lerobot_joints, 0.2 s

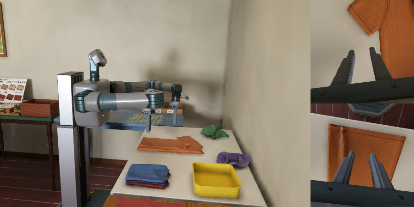R joints 96 7 -93 118 -85 90 -70, 418 44 886, 0 -9 -100, 0 100 -9, 36. L joints 87 50 -83 105 95 -87 56, 591 247 889, -1 -16 -99, 0 -99 16, 36. Torso joints 615. Base. Camera 688 -1675 1472, -13 97 -22, 99 13 2
{"right_j1.pos": 95.5, "right_j2.pos": 7.2, "right_j3.pos": -93.0, "right_j4.pos": 117.7, "right_j5.pos": -84.8, "right_j6.pos": 90.5, "right_j7.pos": -70.0, "right_grip.pos": 28, "left_j1.pos": 87.2, "left_j2.pos": 49.6, "left_j3.pos": -83.4, "left_j4.pos": 105.3, "left_j5.pos": 94.8, "left_j6.pos": -87.5, "left_j7.pos": 55.5, "left_grip.pos": 28, "t1.pos": 615.5, "forward.pos": 0.0, "left.pos": 0.0, "turn_left.pos": 0.0}

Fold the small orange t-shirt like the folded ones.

{"right_j1.pos": 92.2, "right_j2.pos": 2.5, "right_j3.pos": -94.5, "right_j4.pos": 117.7, "right_j5.pos": -89.1, "right_j6.pos": 87.6, "right_j7.pos": -65.2, "right_grip.pos": 28, "left_j1.pos": 86.3, "left_j2.pos": 43.4, "left_j3.pos": -85.4, "left_j4.pos": 95.0, "left_j5.pos": 90.3, "left_j6.pos": -88.4, "left_j7.pos": 51.6, "left_grip.pos": 28, "t1.pos": 615.5, "forward.pos": 0.0, "left.pos": 0.0, "turn_left.pos": 0.0}
